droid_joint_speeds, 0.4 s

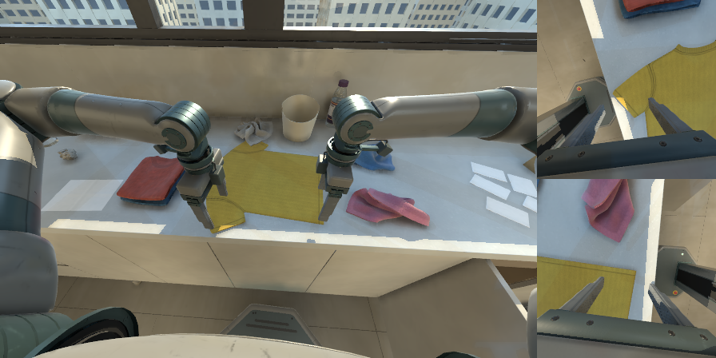R joints 100 35 -95 128 96 -85 7, 455 -120 90, 0 0 -100, -100 8 0, 102. L joints 98 46 -92 140 96 -88 0, 400 185 90, 0 0 -100, 100 -8 0, 100. Torso joints 668. Base. Head 6 47. Camera 134 9 522, 67 7 -74, 10 -99 0

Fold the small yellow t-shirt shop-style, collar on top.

[-0.10, 0.01, -0.06, 0.03, -0.13, 0.04, 0.03, 0.48, -0.11, 0.05, -0.07, 0.03, -0.16, 0.03, -0.02, 0.48, 0.000, 0.000, 0.000, 0.000, 0.00, 0.00]
